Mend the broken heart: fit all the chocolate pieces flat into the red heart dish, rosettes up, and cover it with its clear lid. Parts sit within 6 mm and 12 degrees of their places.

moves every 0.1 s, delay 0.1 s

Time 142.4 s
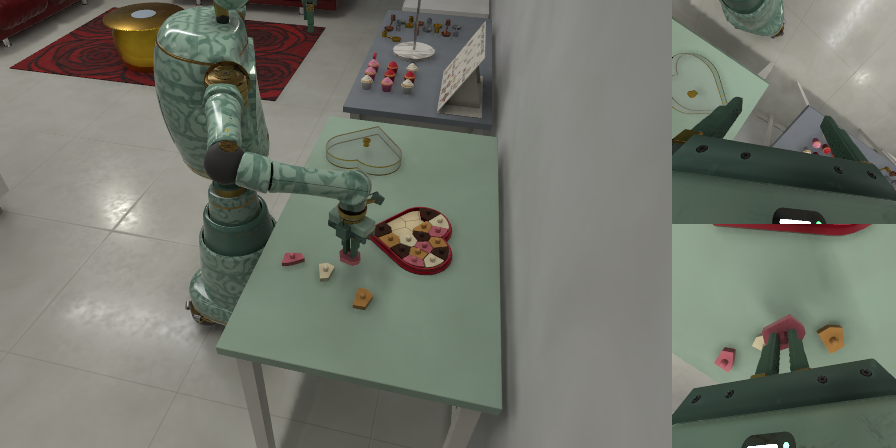C542 R509725475500600500582500443013e437651467 L471658689500600500484500599110e412610731

R542500539500478499500
R541500539500478499500
R541499539500477499500
R541498538500477499500
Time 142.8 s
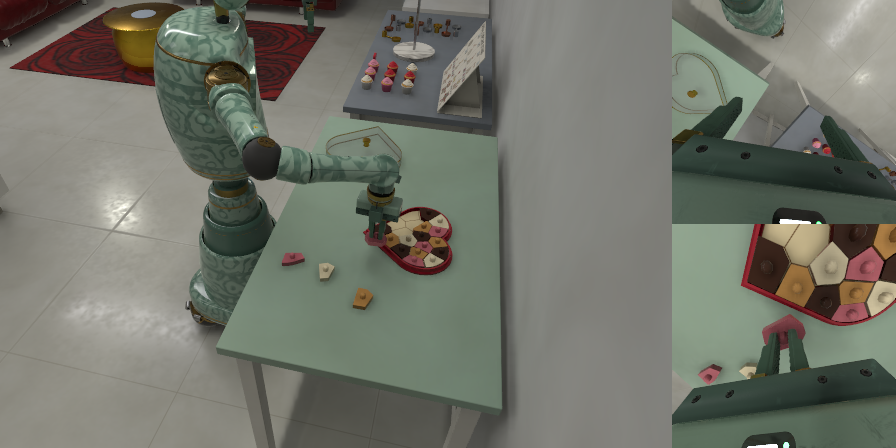C542 R527725492500600500597500474013e457653473 L471658689500600500484500599110e412610731

R540499537500479500500e542499526
R536500534500481500500
R527507524500486499500
R516513515500491499500
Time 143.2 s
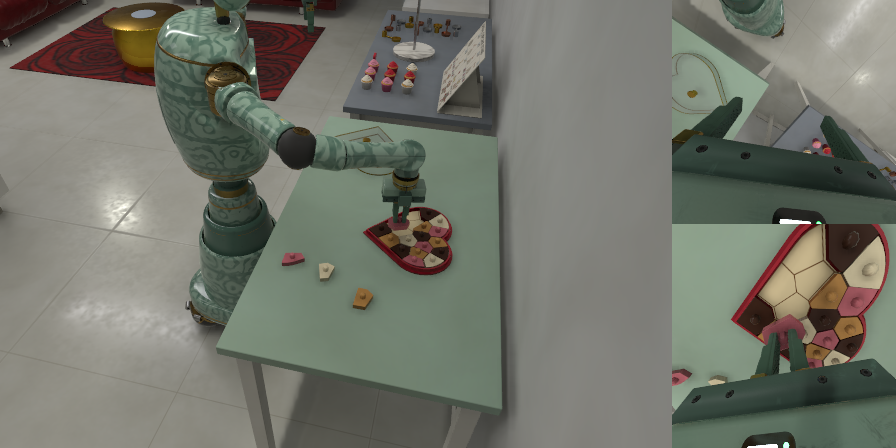C542 R543725508499600500600501505013e475653485 L471658689500600500484500599110e412611731

R506511506500496499500
hold
hold
hold
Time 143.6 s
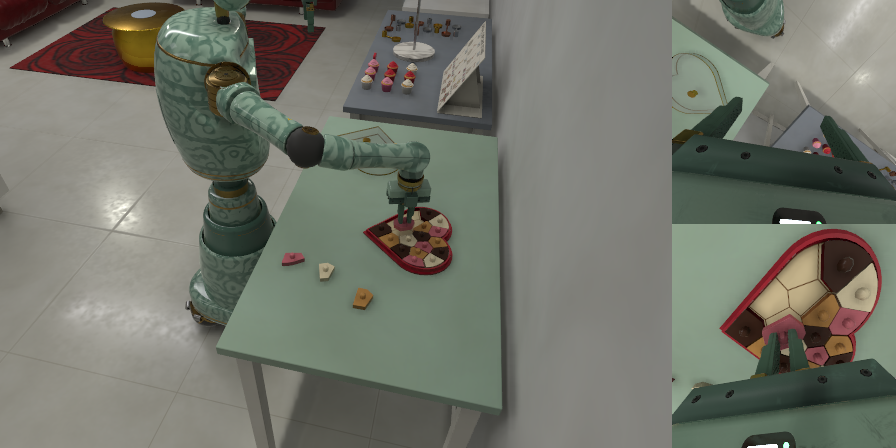C542 R546729511500600500599500510013e479655489 L471658689500600500484500599110e412610731

hold
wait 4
R499503501
R498508502500501500500
R499511502
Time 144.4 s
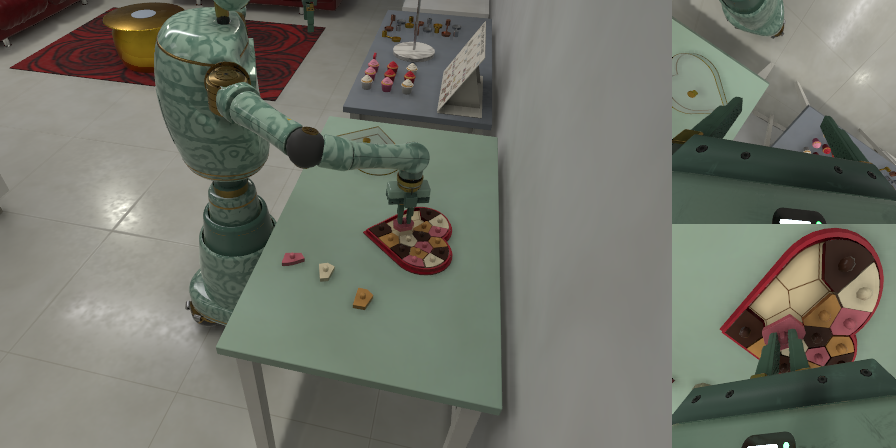C542 R546730511500600500600500510013e479655489 L471658689500600500484500599110e412610731

R500512500
R499512499
R499510498
R500506498
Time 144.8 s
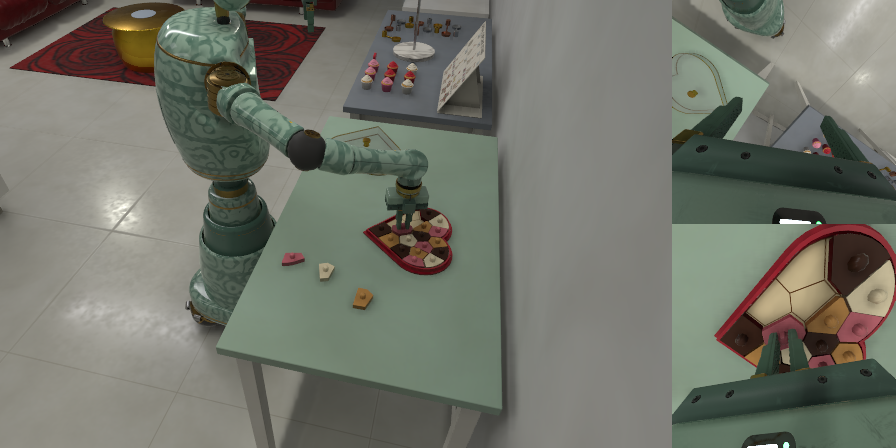C542 R545736511500600500600500509013e480658489 L471658689500600500484500599110e412610731

R500503499500500500511
R500501500
hold
hold
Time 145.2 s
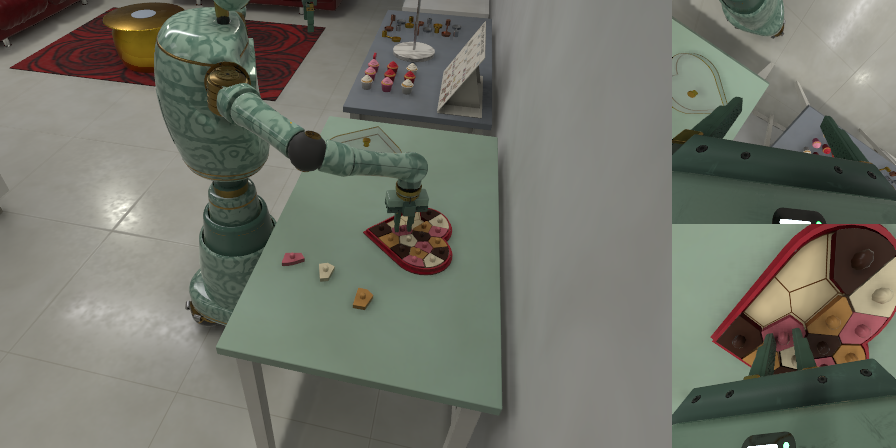C542 R546737510500600500600500509024e480658490 L471658689500600500484500599110e412610731

R499498500
R499489500
R499480499
R496480494500502500500
R492485486500504500513
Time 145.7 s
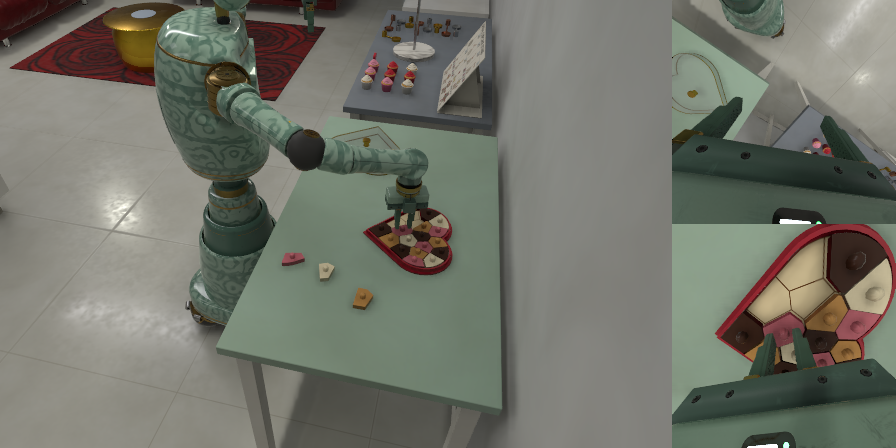C542 R546733510500600500600500509024e479657489 L471658689500600500484500599110e412610731

R485493472500506500500
R478498459500509500500
R474500451500511500500
R473500448500512500500
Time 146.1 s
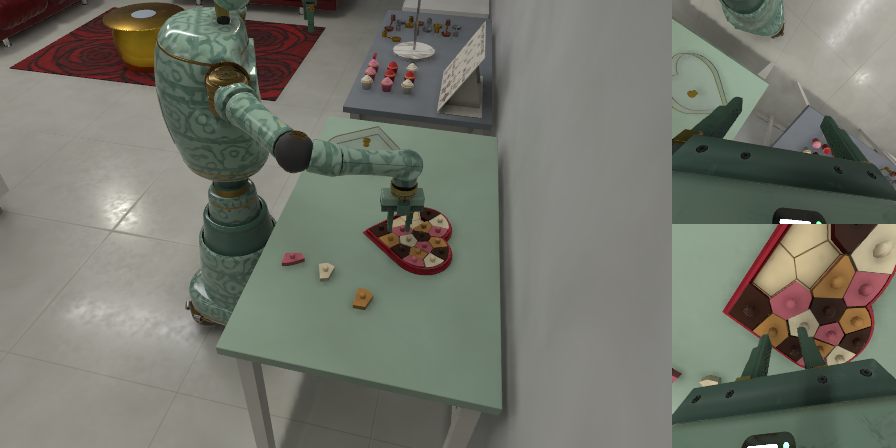C542 R540729499500600500600500500037e471655482 L471658689500600500484500599110e412610731

R472499447500512501500
R472499447500512501500
R473500448500511500500
R473500448500511500500
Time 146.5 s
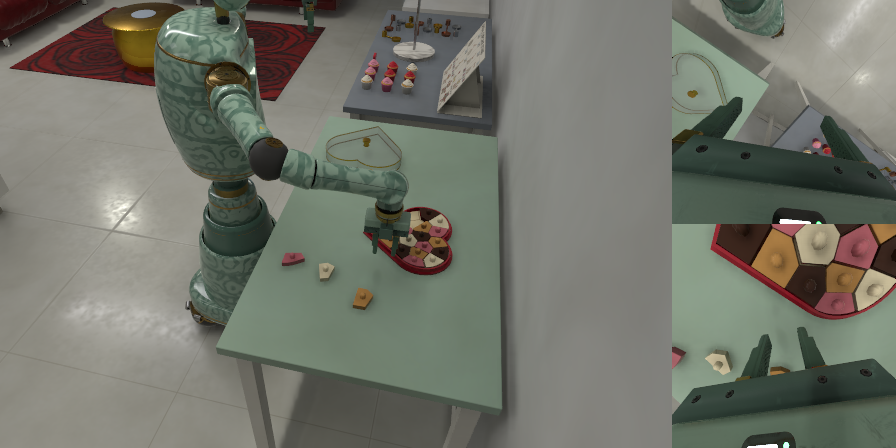C542 R528729476500600500598500482037e459654474 L471658689500600500484500599110e412611731

R474499450500511500500
R476499454499510500500
R482501466499508500500
R489503479499505500500
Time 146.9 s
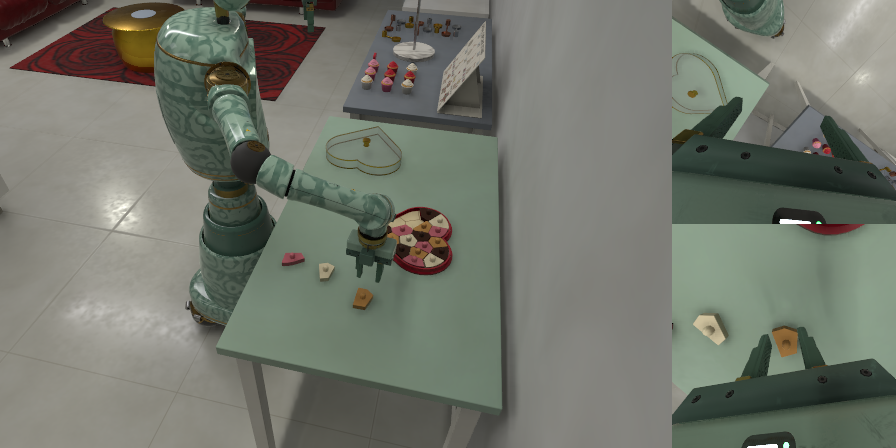C542 R518729454500600500594500467037e450653471 L471658689500600500484500599110e412611731

R495502491500502500500
hold
hold
hold
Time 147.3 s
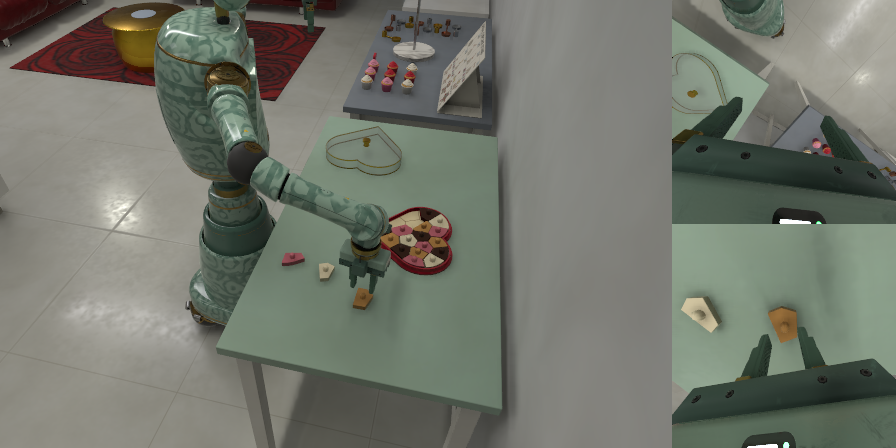C542 R515730449500600500593500462037e449654470 L471658689500600500484500599110e412610731

R500500500
R500501500
R501508501
R502515501
R502518501
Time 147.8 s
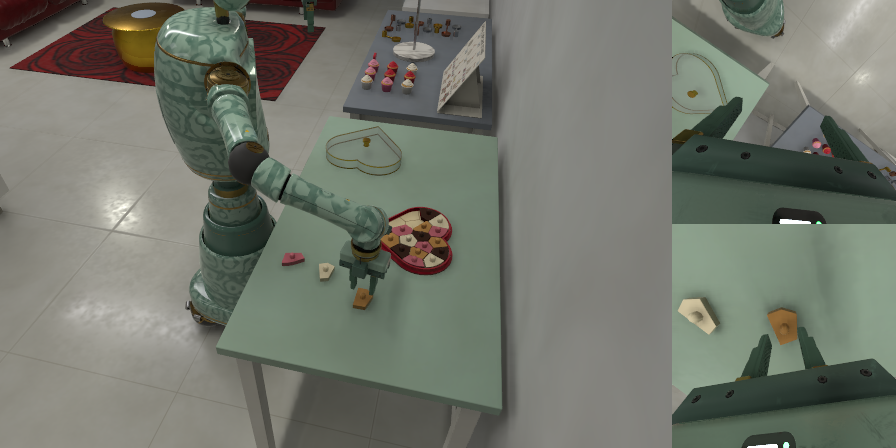C542 R515732449500600500593500462037e449654470 L471658689500600500484500599110e412610731

R500516500
R500510500
hold
hold
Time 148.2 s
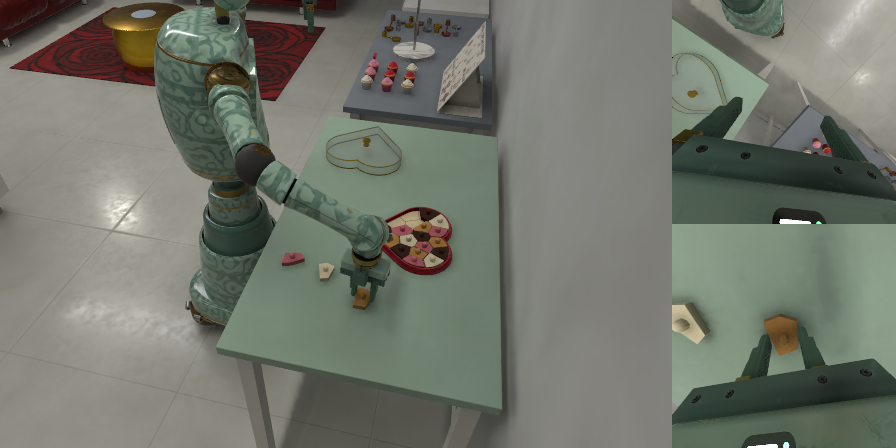C542 R516738449500600500593500462037e452656472 L471658689500600500484500599110e412610731

R499499500500500500463
hold
hold
hold
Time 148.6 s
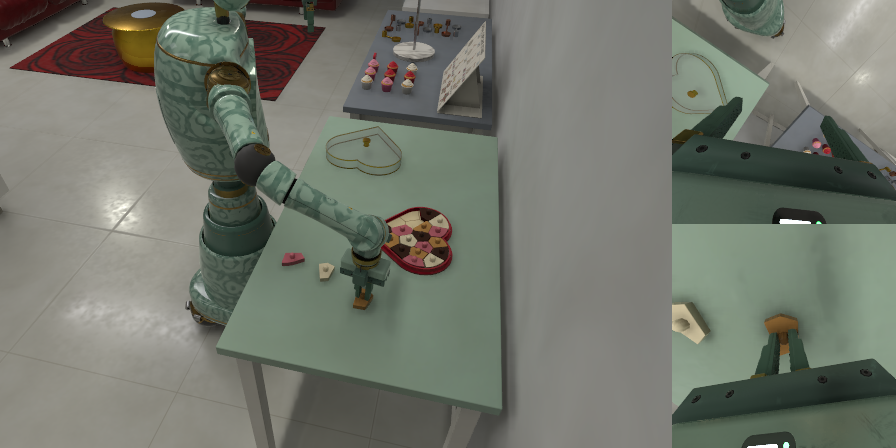C542 R516738449500600500593500462013e452656472 L471658689500600500484500599110e412610731

R500497501
R502484507500502500500
R506471515500504500500
R511469529500508500500
R515475541500511500500
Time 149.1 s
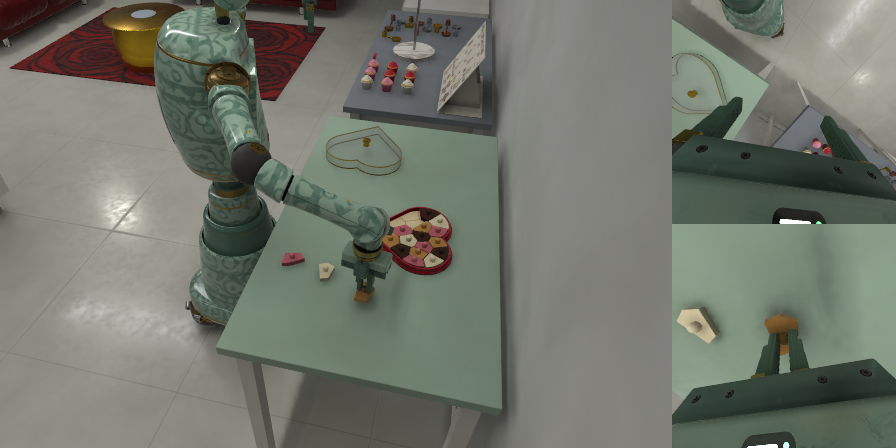C542 R517732452500600500591500460013e450654471 L471658689500600500484500599110e412610731

R519487548500513501500
R521496551500514500500
R520500552500514500500e519498507
R520499552501514500500
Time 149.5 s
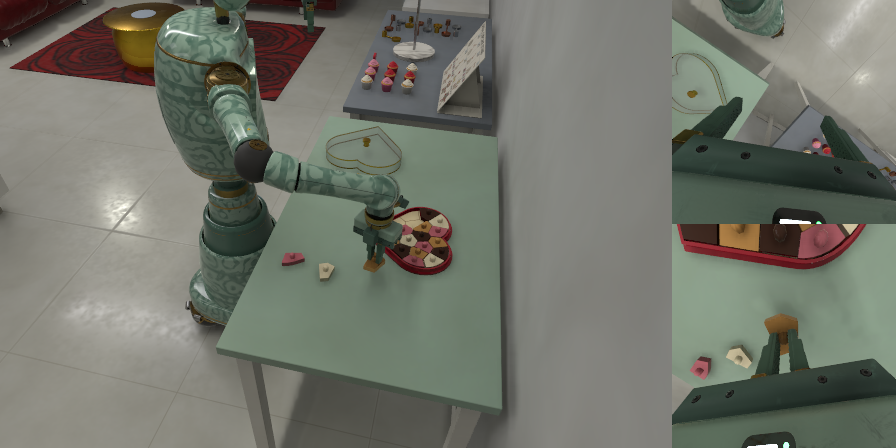C542 R524725471500600499582500443013e453653472 L471658689500600500484500599110e412610731

R520498552501514500500
R520500552500514500500
R521500551500514500500
R520500551500514500500
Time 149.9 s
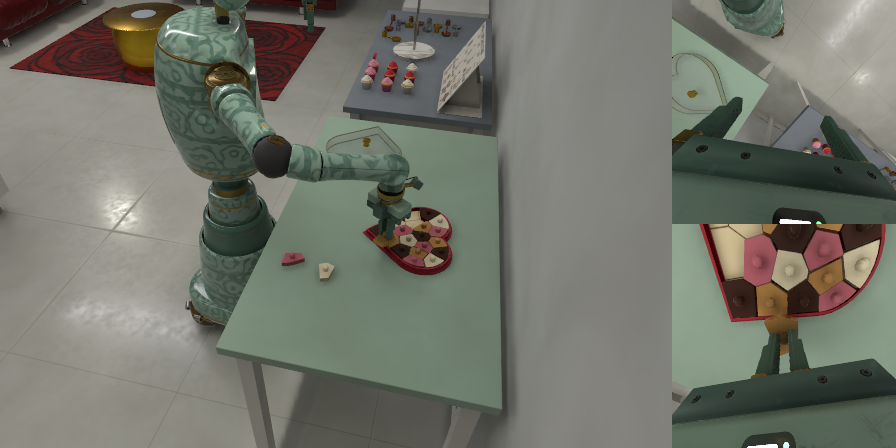C542 R532725494500600500569500427013e464653477 L471658689500600500484500599110e412610731

R519499549500514499500
R517501544500512499500
R512507533500509500500
R507513520500506500500
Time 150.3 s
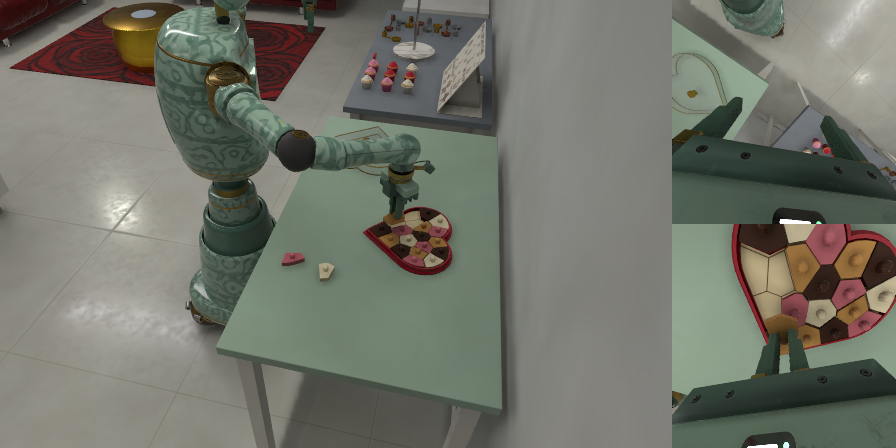C542 R540725515500600500553500415013e476655485 L471658689500600500484500599110e412610731

R503511509
hold
hold
hold
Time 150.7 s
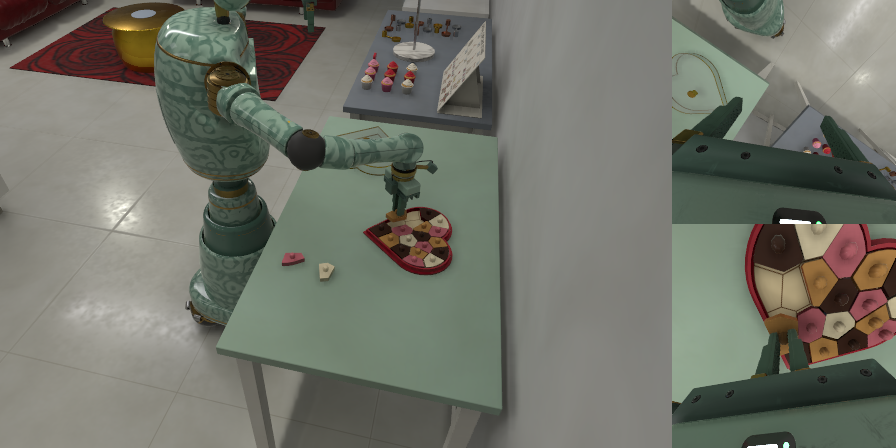C542 R542729521500600500548500412013e479657489 L471658689500600500484500599110e412610731

R502503500500499500500
R503507501500498500500
R502510501500498500500
R500512500
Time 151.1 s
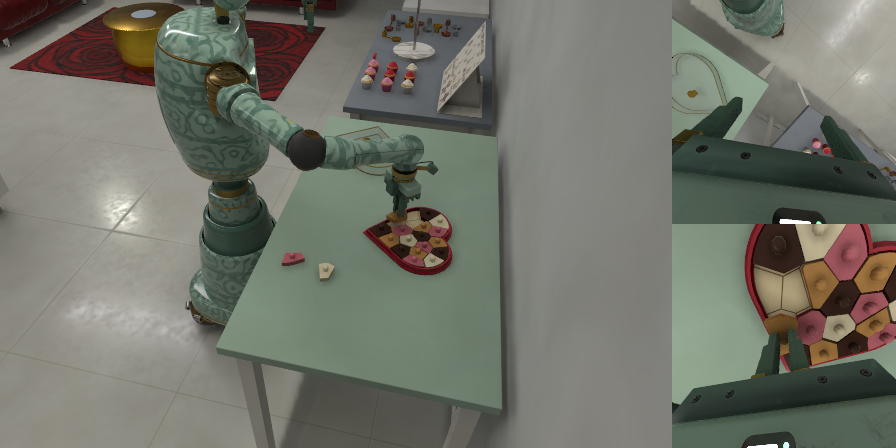C542 R543731521500600500549500413013e480658490 L471658689500600500484500599110e412610731

R497512498
R494510497
R495506498
R498504500500500500511
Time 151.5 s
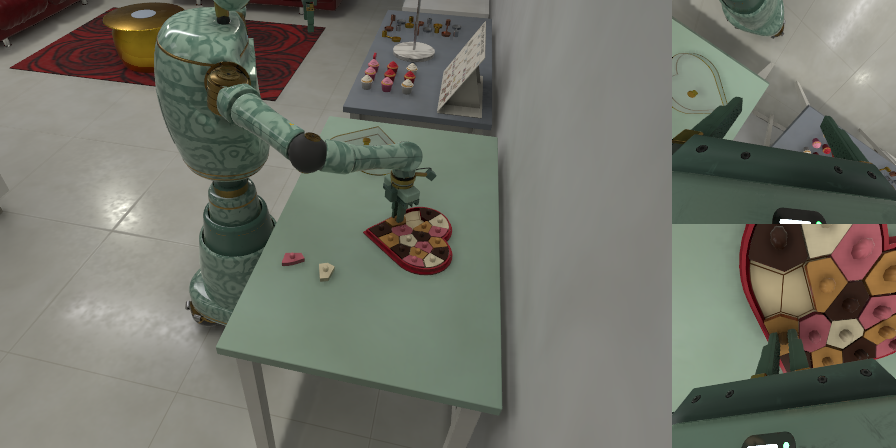C542 R542736520500600500550500413013e480660490 L471658689500600500484500599110e412610731

hold
hold
hold
R500497500
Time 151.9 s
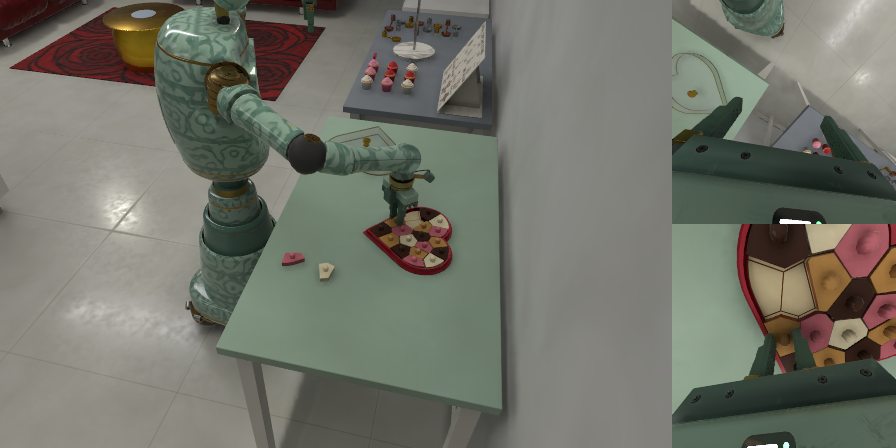C542 R542737520500600500550500413024e480660490 L471658689500600500484500599110e412610731

R500489500
R498480499
R492480497500498500500
R485485493500496500514
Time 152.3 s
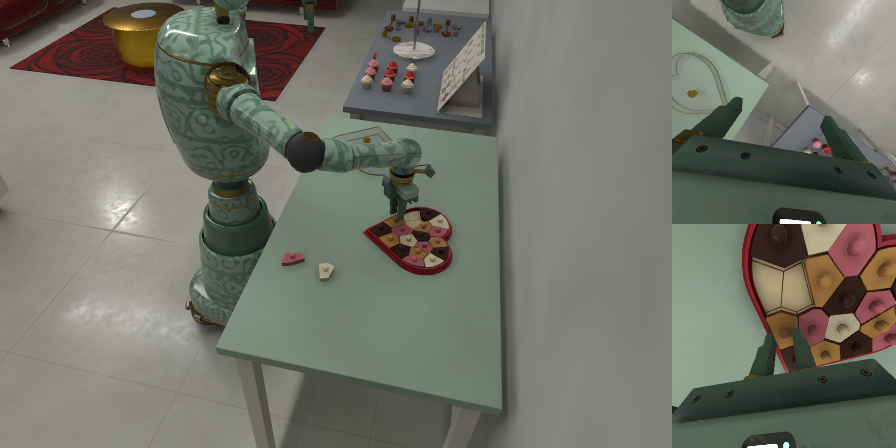C542 R541732520500600500550500414024e479658489 L471658689500600500484500599110e412610731

R471492486500493500500
R458497479501489500500
R449500475501487501500
R445500474501486501500
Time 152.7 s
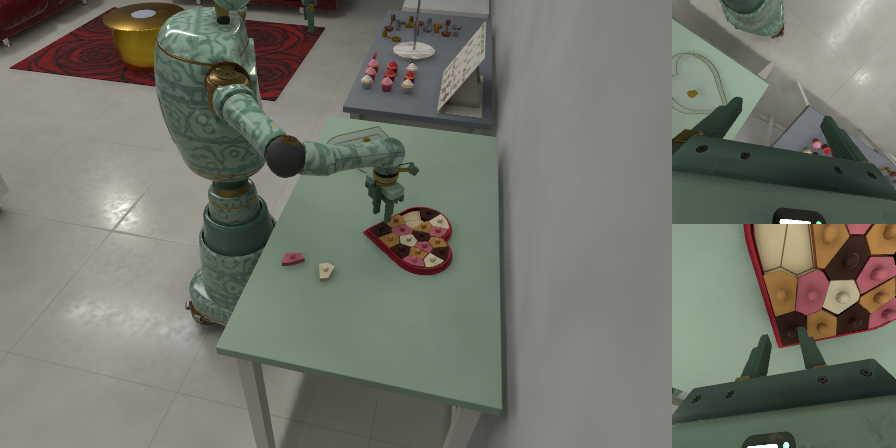C542 R528729513501600500561500421038e468656480 L471658689500600500484500599110e412610731

R444500474500486501500
R444500473500486501500
R444500473501486501500
R445500473501486501500e441493489
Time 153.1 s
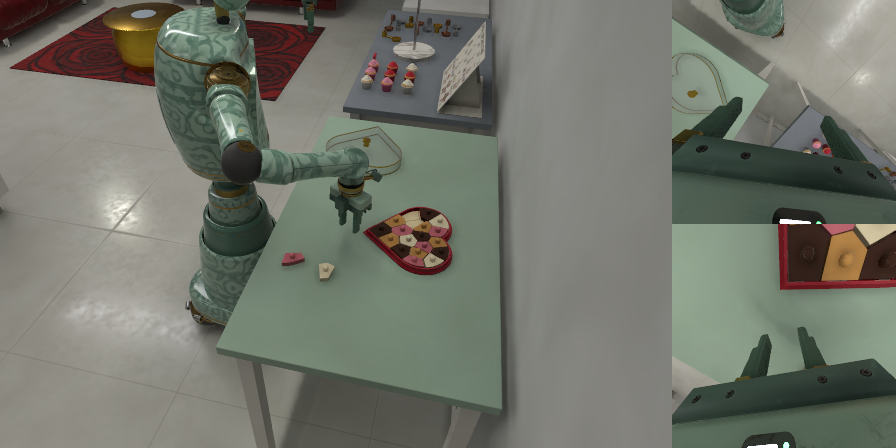C542 R504729501500600500576499435038e446653469 L471658689500600500484500599110e412610731

R445500474500486500500e438493495
R445500474500486500500e440491501
R447500475501486501500e442488505
R452500477501488501500e451489509
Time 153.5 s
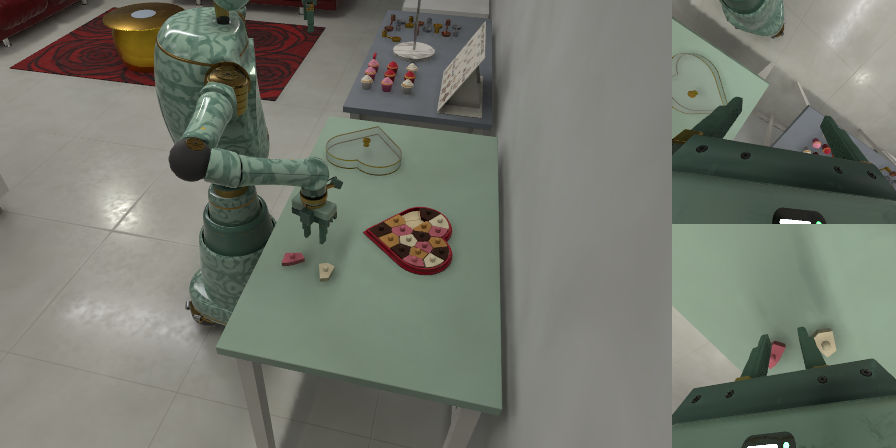C542 R481729489501600500588499453038e419649467 L471658689500600500484500599110e412610731

R465502483500491501500
R478503489500495501500
R490502495500498500500
hold
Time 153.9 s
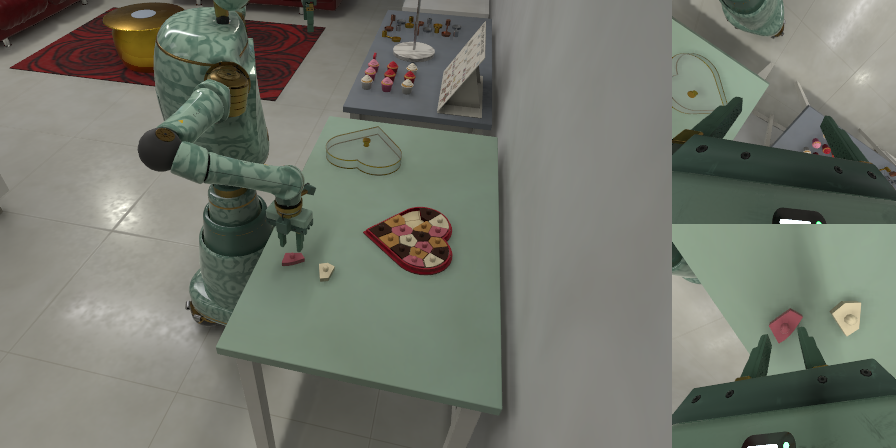C542 R468730483500600500593500463038e403645470 L471658689500600500484500599110e412610731

hold
hold
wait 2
R501500500
hold
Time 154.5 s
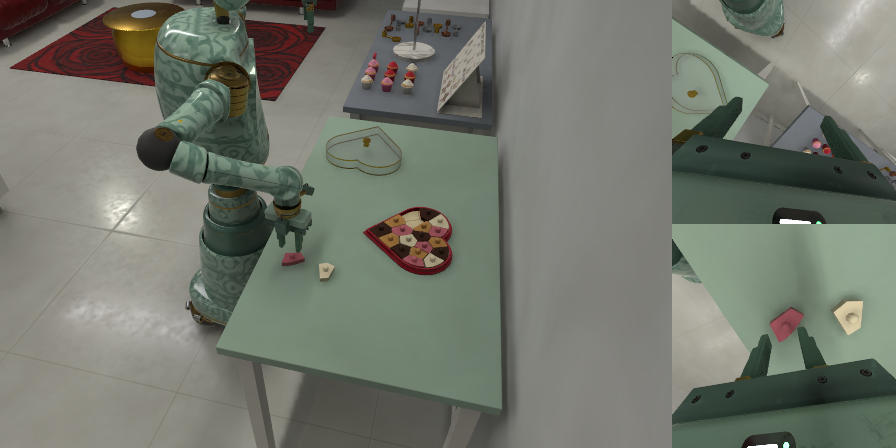C542 R468730482500600500593500463038e402645470 L471658689500600500484500599110e412610731

hold
hold
R501508500
R502516500
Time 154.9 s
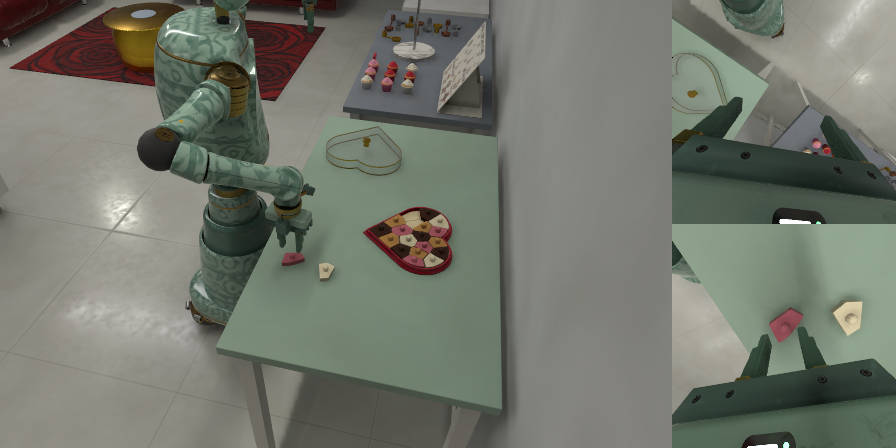C542 R468730482500600500593500463038e403645470 L471658689500600500484500599110e412610731

R502518500
R501515500
R500509500
R499504501500500500462
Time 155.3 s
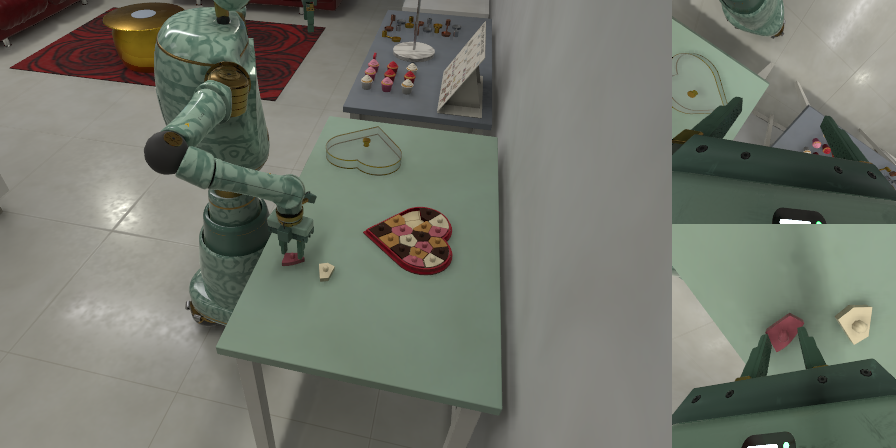C542 R469737482500600500593500463038e407646469 L471658689500600500484500599110e412610731

hold
hold
hold
R501497500
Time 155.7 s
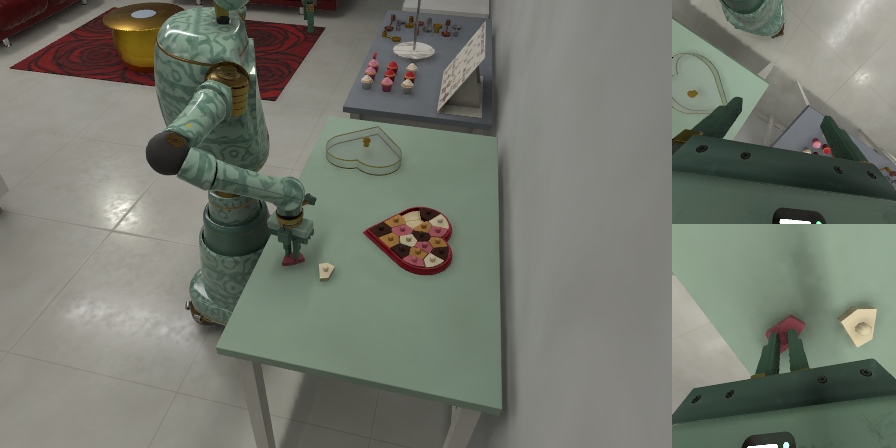C542 R469738483500600500593500463013e407647469 L471658689500600500484500599110e412610731

R504484502500504500500e495500501
R510471505500509500500e496500501
R519469510500518501500e508504498
R527475515500527501500
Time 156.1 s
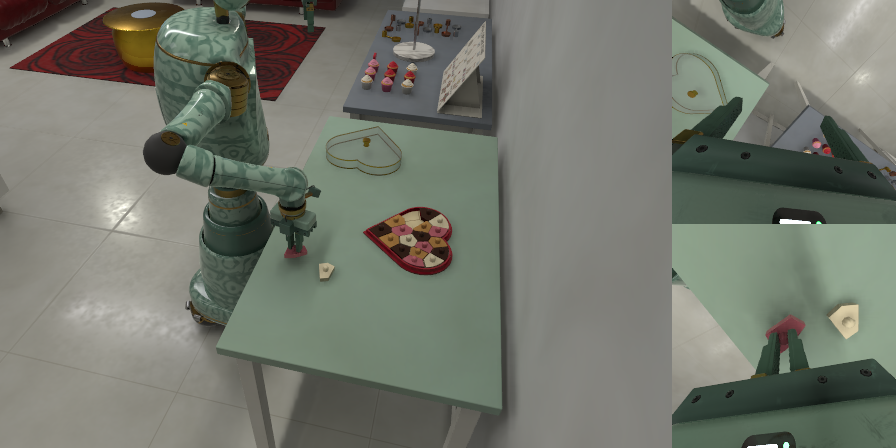C542 R472730484500600500589500454013e406647469 L471658689500600500484500599110e412610731

R533486517499532500500
R535496518499534500500
R535499518500534500500
R535499518500534500500
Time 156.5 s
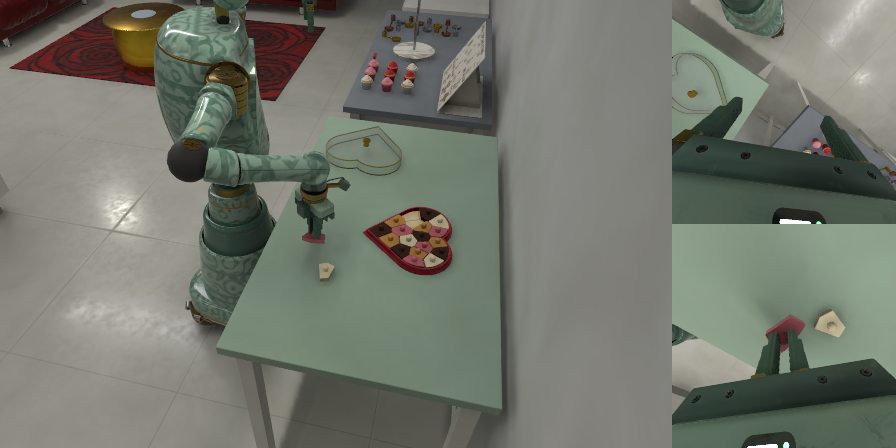C542 R486725492500600500558500418013e418650467 L471658689500600500484500599110e412610731

R535500519499535500500
R535500519499535500500
R535500518499535499500
R534499518500535499500
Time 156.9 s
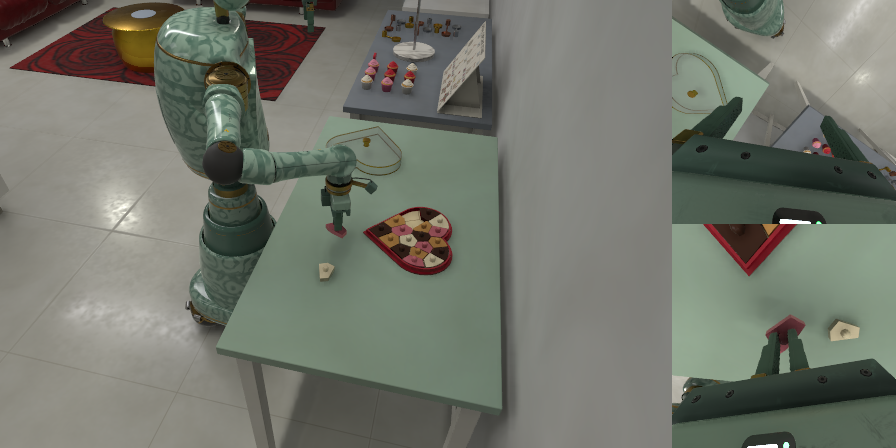C542 R501725500499600500509500400013e436652467 L471658689500600500484500599110e412610731

R534499518500534499500
R535499518499534500500
R535500518499535500500e538499514
R535499519499535499500
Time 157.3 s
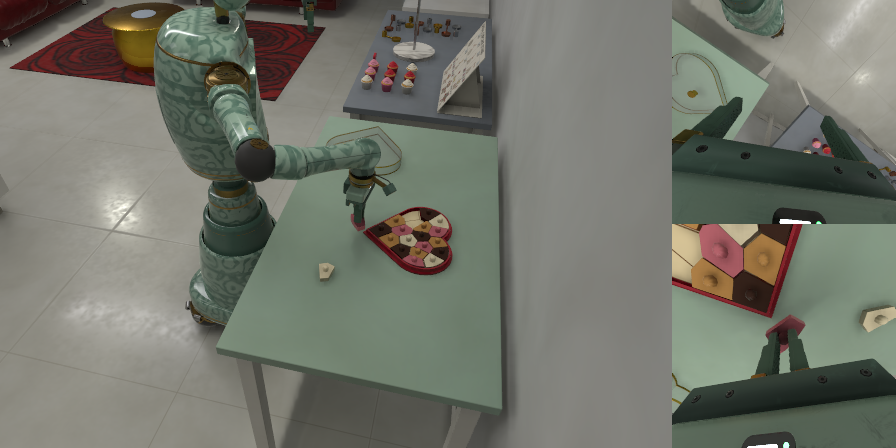C542 R516725508499600500459500409013e453653472 L471658689500600500484500599110e412610731

R535499518499534499500
R534500518500535499500
R534499518500535499500
R535499518499534499500
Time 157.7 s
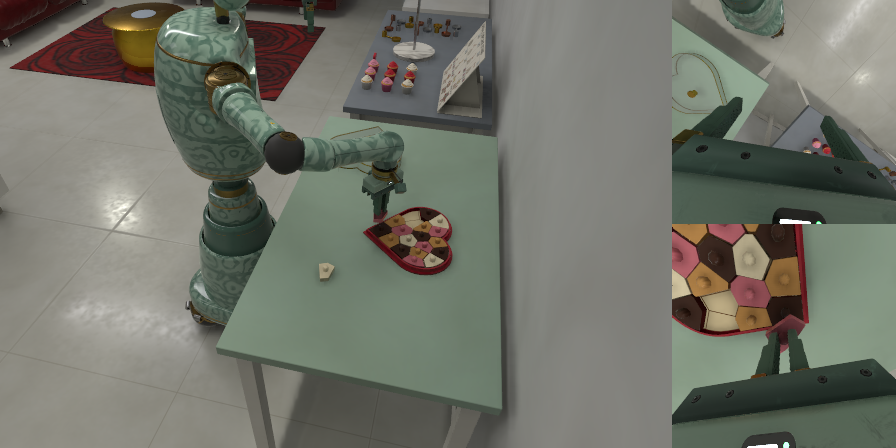C542 R529725516499600500423500437013e468653480 L471658689500600500484500599110e412610731

R535499518499534499500
R534499518499535499500
R533499517500533499500
R530501516500530499500
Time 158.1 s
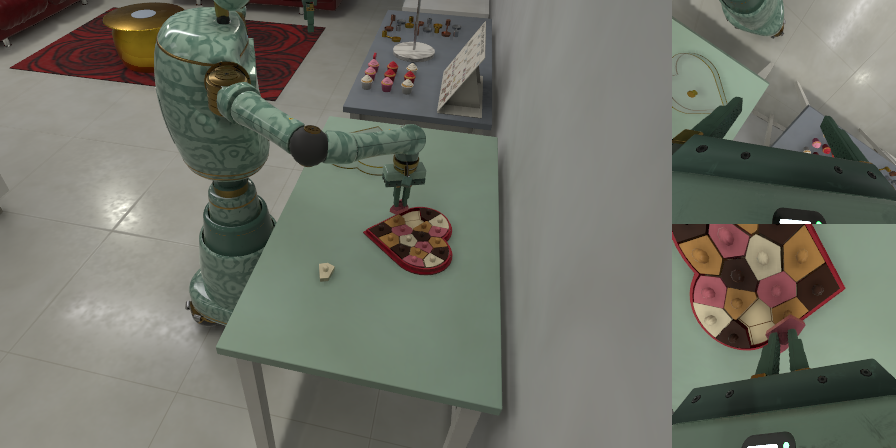C542 R545725525499600500401499490013e481655490 L471658689500600500484500599110e412610731

R522508512500522499500
R513514507499513499500
R506510502499506499500
hold
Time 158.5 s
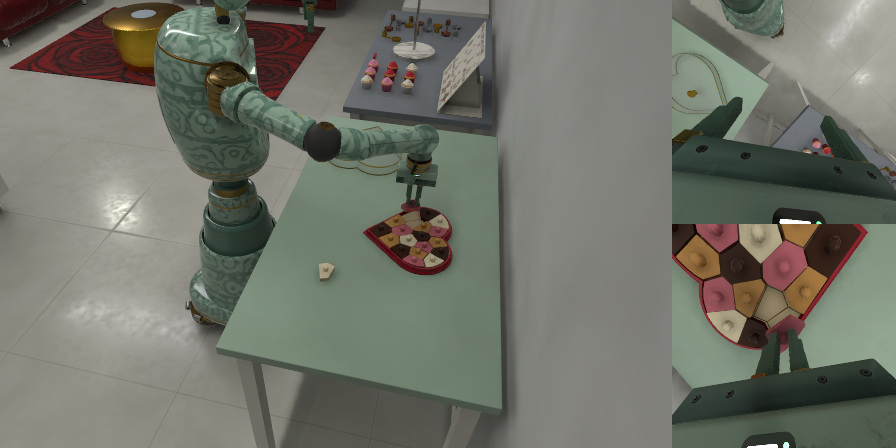C542 R554729530499600500402499518013e489659500 L471658689500600500484500599110e412610731

hold
R499500500
hold
R500504499
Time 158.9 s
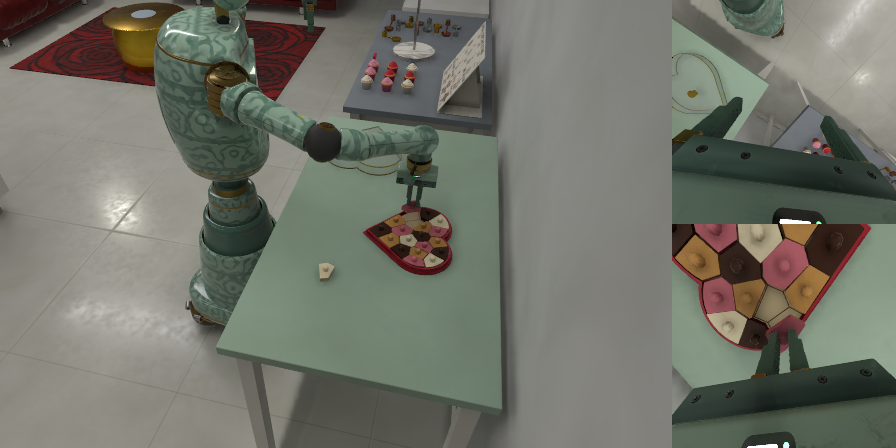C542 R554729530500600500402500519013e489659501 L471658689500600500484500599110e412610731

R501508498500501500500
R501511498
R500512499
R499512502
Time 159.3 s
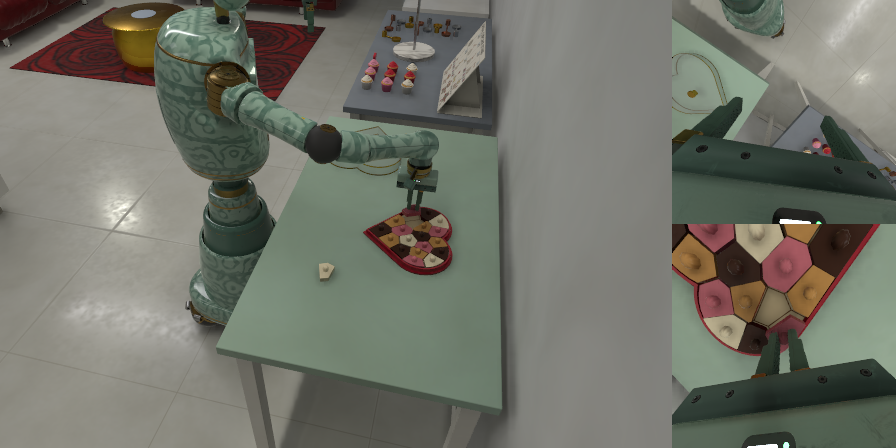C542 R554733529500600500402500520013e489661501 L471658689500600500484500599110e412610731

R499511503
R500507501
R500503500500500500511
hold
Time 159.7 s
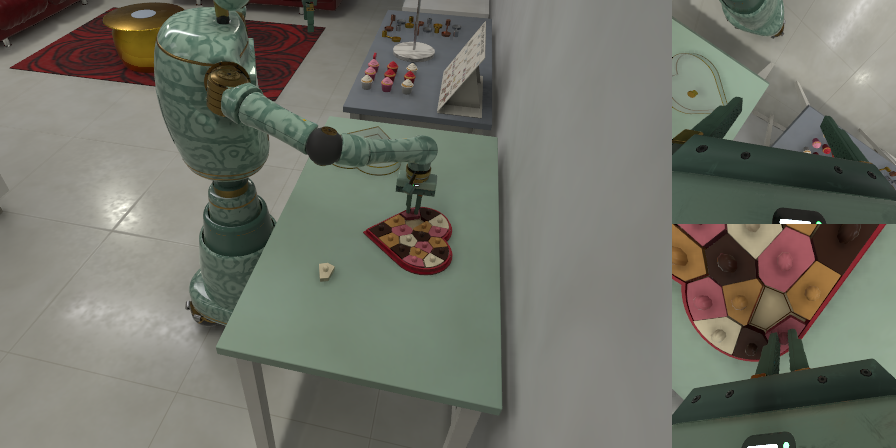C542 R554737530500600500402500520013e490663503 L471658689500600500484500599110e412610731

hold
hold
hold
hold
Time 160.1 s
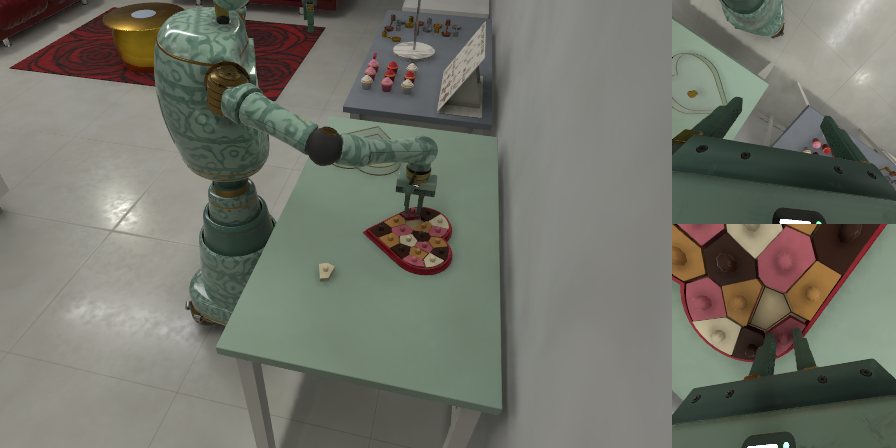C542 R554737530500600500402500520024e490663503 L471658689500600500484500599110e412610731

R499498500
R499489500
R499480499
R494480495
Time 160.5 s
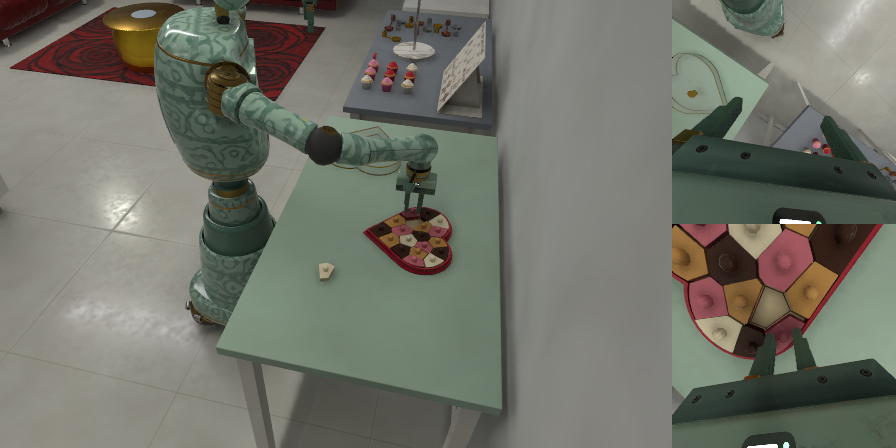C542 R554734530500600500402500520024e490663502 L471658689500600500484500599110e412610731

R486485489501499500514
R474492478501498500500
R463498467500497501500
R456500461500497501500
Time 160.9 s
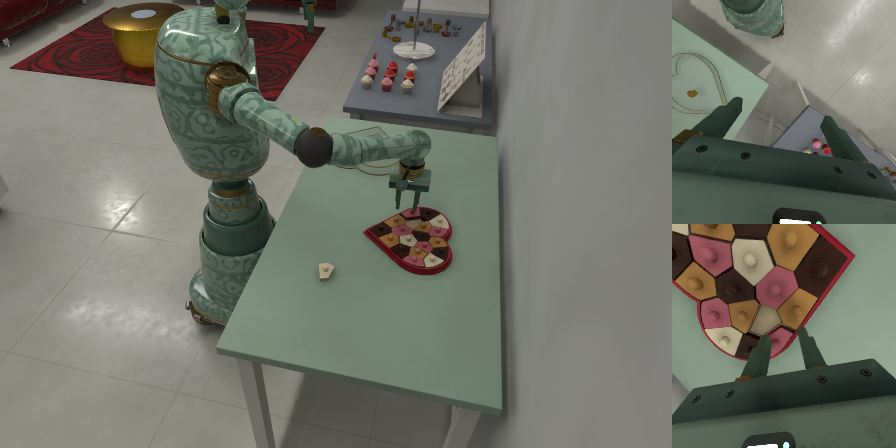C542 R547729523501600500402501518038e484659494 L471658689500600500484500599110e412610731

R453500459501497501500
R452500459501497501500
R452500459500497501500
R452500458500497501500
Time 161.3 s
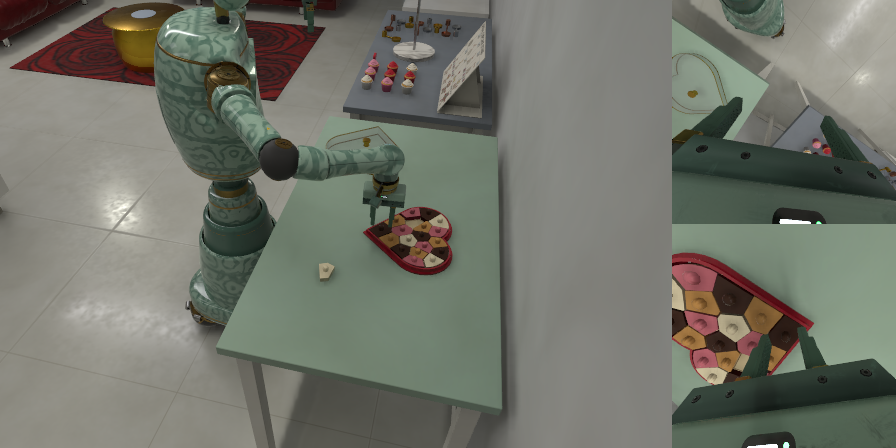C542 R527729505500600500401500513038e465656478 L471658689500600500484500599110e412610731

R452500458500497501500
R452500458501497500500
R452500459501497500500
R455500461500498501500e452492493 Le500500500
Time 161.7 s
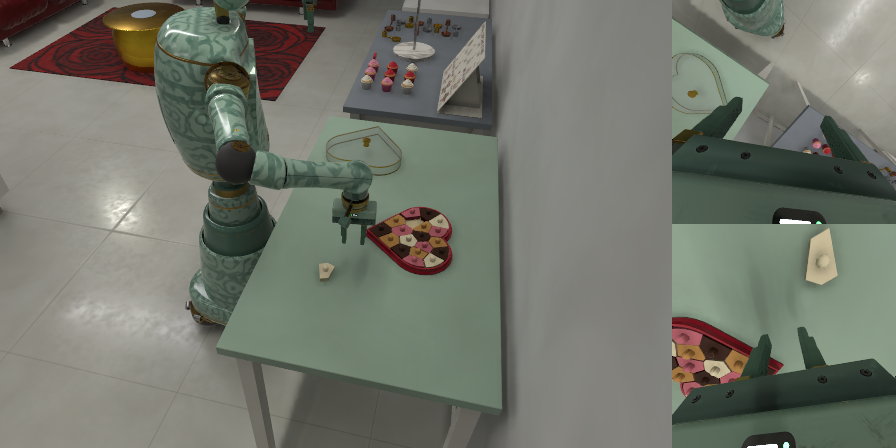C542 R507729486501600500400501509038e443652469 L471658689500600500484500599110e412610731

R459500464500498501500
R470502473500498501500
R480503483
R492502493
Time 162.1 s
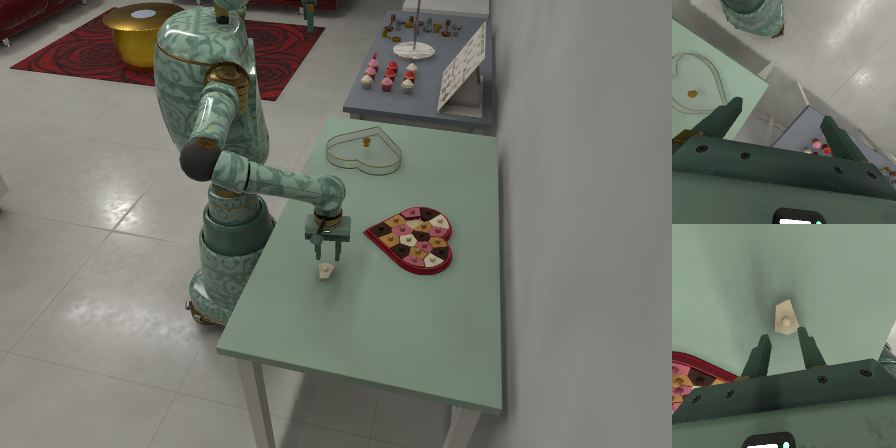C542 R492730473500600500400500505038e425649467 L470658689500600500484500599110e412610731

R498501498500500500500
R500500500
hold
R500500500
R501507499
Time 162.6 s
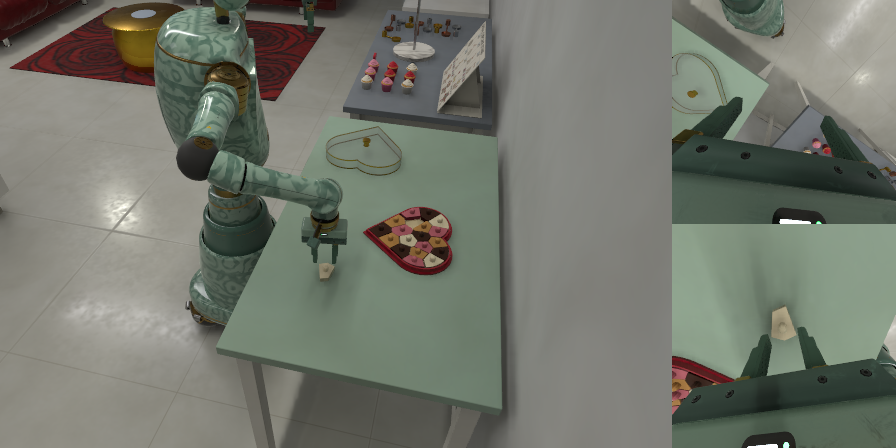C542 R491730472500600500400500505038e423648467 L471658689500600500484500599110e412610731

R502514498
R501517499
R500516500
R499510500
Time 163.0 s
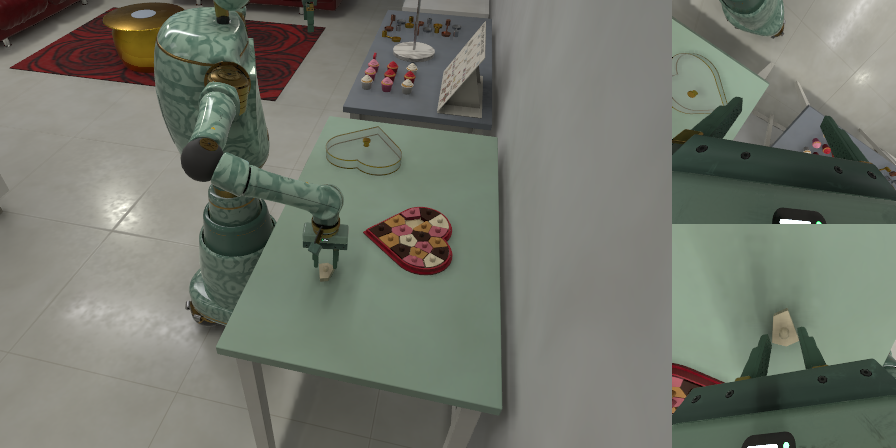C542 R492735471500600500400500505038e426649467 L471658689500600500484500599110e412610731

R500503500500500500462
R500500500
hold
hold
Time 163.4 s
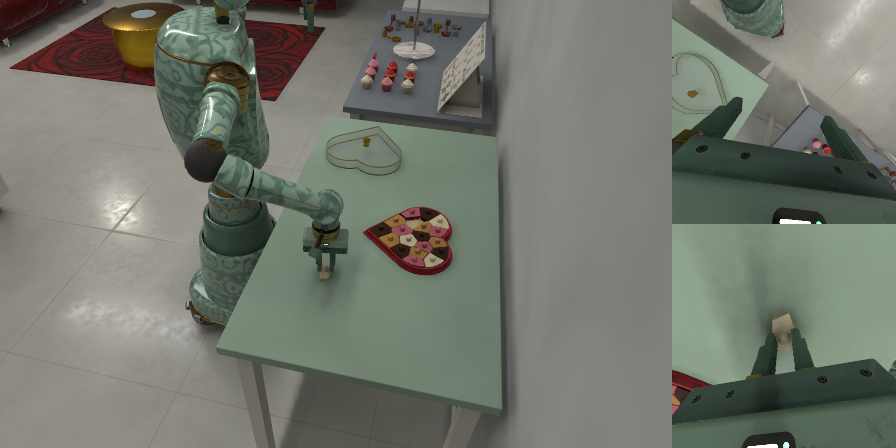C542 R492738471499600500400499505014e427650467 L471658689500600500484500599110e412610731

R500497501500499499500
R504484504500496499500
R510471508500491500500
R519469514500482501500
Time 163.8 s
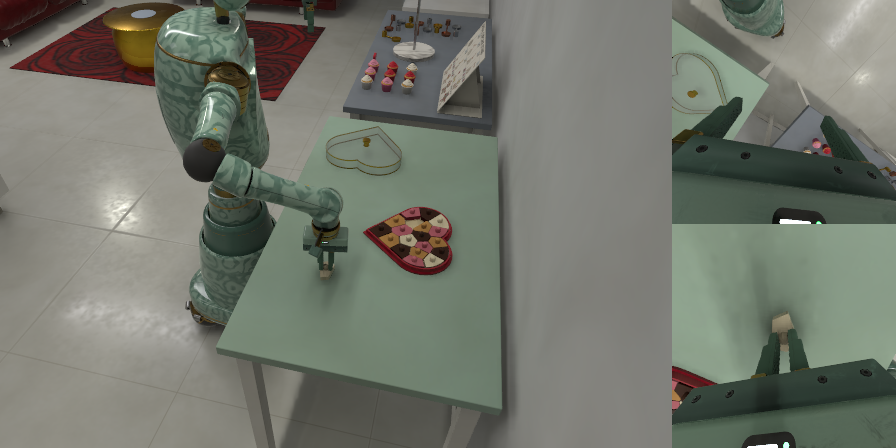C542 R492735472501600500400501503013e426649467 L471658689500600500484500599110e412610731

R528476521500473500500
R534487525500468500500
R536496526500467500500
R536499526500466500500
